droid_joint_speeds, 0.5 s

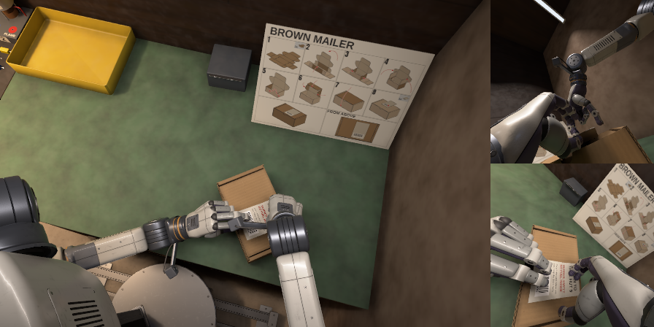R joints 64 14 -81 91 57 -69 20, 493 76 987, -13 -18 -98, 55 81 -22, 58, tips 15 9 124, 24 83 125, 7 83 125, -10 40 66, -21 39 59. L joints -30 -2 -6 108 157 -35 -155, 423 103 1001, 90 -33 -27, -29 -1 -96, 28, tips 13 -22 124, 24 -65 126, 6 -65 125, -10 -41 64, -22 -39 58. Torso joints 843. Base. Camera 357 -27 1871, 15 29 -94, 90 -43 1

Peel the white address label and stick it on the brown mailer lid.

[0.00, -0.01, 0.00, -0.02, 0.01, 0.01, -0.02, 0.30, 0.000, 0.000, 0.000, 0.000, 0.002, 0.000, 0.001, 0.004, -0.001, 0.000, 0.000, 0.000, 0.000, 0.000, 0.000, -0.10, -0.01, 0.01, 0.05, -0.02, -0.05, 0.01, 0.78, 0.003, -0.010, -0.001, 0.000, 0.000, 0.000, 0.000, 0.000, 0.000, 0.000, 0.002, 0.002, 0.000, 0.000, 0.000, 0.000, 0.000, 0.000, 0.000]
